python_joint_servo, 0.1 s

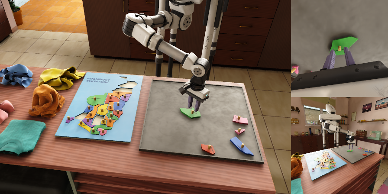R joints 25 103 -102 113 -83 74 107, 636 223 838, 0 0 -100, -37 -93 0, 28. Torso joints 605. Base. Camera 1534 376 1631, -70 -32 -64, -41 91 1
arm.servo_j([0.439, 1.796, -1.789, 1.976, -1.445, 1.289, 1.875])
arm.gripper.move(0.028)
torso.move(0.605)
base.move(0.000, 0.000, 0.000)

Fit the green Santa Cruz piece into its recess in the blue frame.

arm.servo_j([0.432, 1.780, -1.813, 1.970, -1.469, 1.273, 1.878])
